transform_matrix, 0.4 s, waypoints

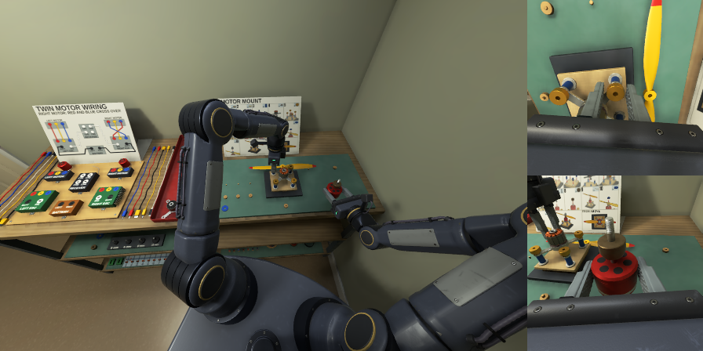R 504 -100 132, 78 57 -26, 59 -81 0, 57. L 562 166 99, 0 0 -100, 97 23 0, 31. Base. Head 20 52. Camera 45 26 716, 58 21 -79, 35 -94 0
right matrix: 0.211 0.588 0.781 0.504 0.152 -0.809 0.568 -0.100 0.966 -0.001 -0.260 0.132; gripper: 0.057
left matrix: -0.230 0.973 -0.002 0.562 0.973 0.230 0.000 0.166 0.001 -0.002 -1.000 0.099; gripper: 0.031
base: 0.000 0.000 0.000
head: 0.352 0.901

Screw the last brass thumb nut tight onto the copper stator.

right matrix: 0.210 0.588 0.781 0.504 0.152 -0.809 0.568 -0.100 0.966 -0.001 -0.259 0.133; gripper: 0.047
left matrix: -0.605 0.796 0.002 0.562 0.796 0.605 0.003 0.165 0.001 0.004 -1.000 0.100; gripper: 0.000
head: 0.350 0.901
